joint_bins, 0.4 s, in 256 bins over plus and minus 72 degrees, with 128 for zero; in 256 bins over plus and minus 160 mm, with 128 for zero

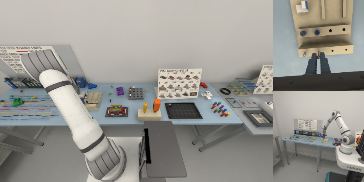R joints 51 37 103 0 40 34, 400 -417 86, 0 0 -100, -100 -9 0, 8. Torso joints 525. Base. Head -90 46. Camera -76 69 738, 0 -70 -72, -100 0 0

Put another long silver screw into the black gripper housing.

130 116 129 128 139 127 1 128 128 128 128 128 128
